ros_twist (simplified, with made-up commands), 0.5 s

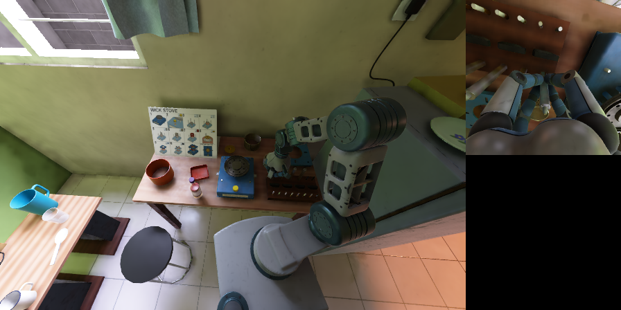R 391 -135 76, 0 0 -100, 74 68 0, 10, tips 0 -13 158, 15 0 158, 0 16 158, -14 0 158. Base. Head -11 52. Camera 13 149 774, 60 -12 -79, -19 -98 0

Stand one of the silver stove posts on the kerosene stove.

twist: {linear: {x: 0.004, y: 0.007, z: 0.083}, angular: {x: 0.00, y: 0.00, z: 0.28}}
gripper: {position: 0.000}
thumb: {thumb_x: 0.000, thumb_y: 0.018, thumb_z: -0.014}
index: {index_x: -0.027, index_y: 0.000, index_z: -0.021}
middle: {middle_x: 0.000, middle_y: -0.026, middle_z: -0.023}
ring: {ring_x: 0.027, ring_y: 0.000, ring_z: -0.021}
cmd_vel: {linear: {x: 0.000, y: 0.000}, angular: {z: 0.000}}
head: {pan: 0.00, tilt: 0.00}
